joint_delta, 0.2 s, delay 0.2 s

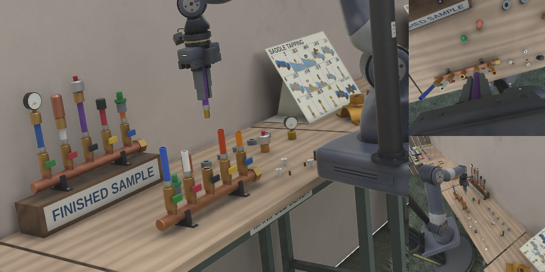R joints -49 26 82 0 72 35, 351 334 265, 1 0 -100, 25 -97 1, 15. Torso joints 507. Base. Camera -971 1297 562, 79 -57 -24, -60 -79 -13

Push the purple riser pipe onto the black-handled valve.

R396543505503452603485 B500500500
